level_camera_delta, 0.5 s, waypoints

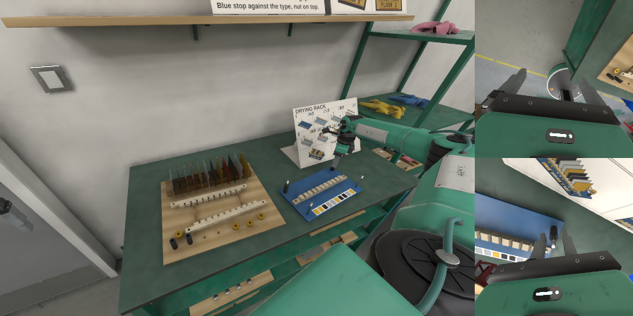R 473 568 680, -1 100 0, 54 0 84, 32. L -508 363 185, 0 100 0, 85 0 53, 110. Base. Head -32 38. Camera 627, 0 62 78, 100 0 0

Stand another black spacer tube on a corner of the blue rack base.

R435440461500502500504 L500500499500500500500 B500500500
